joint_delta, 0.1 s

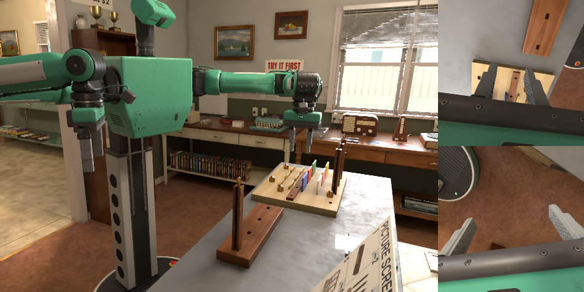R joints 102 81 -92 123 -83 97 -12, 436 -412 320, 0 0 -100, 82 -58 0, 110. L joints 90 34 -86 88 90 -93 -20, 651 171 274, 0 -1 -100, -96 -28 0, 40. Torso joints 723. Base. Camera 1106 -704 527, -66 71 -25, 73 68 1

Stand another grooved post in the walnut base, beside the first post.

R499500499500499499500500 L496557505502497496446500 B500500500
